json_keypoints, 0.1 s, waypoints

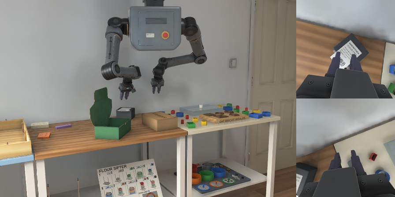R 371 -68 189, 56 4 -83, 11 -99 3, 30. L 239 199 170, 50 18 -85, 36 -93 1, 30. Base. Camera -1943 304 515, 98 -13 -16, -13 -99 -2
{"right": {"points": [304.0, -72.5, 288.6, 368.1, -43.3, 188.3, 373.4, -93.2, 189.7]}, "left": {"points": [179.3, 177.0, 272.0, 247.9, 175.7, 170.5, 230.1, 222.1, 170.0]}, "base": [0.0, 0.0, 0.000]}

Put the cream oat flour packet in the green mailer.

{"right": {"points": [304.2, -72.9, 289.0, 368.4, -43.7, 188.7, 373.7, -93.6, 190.1]}, "left": {"points": [180.7, 246.7, 266.9, 255.0, 252.9, 163.1, 193.7, 315.7, 160.1]}, "base": [-0.2, 0.1, 0.000]}
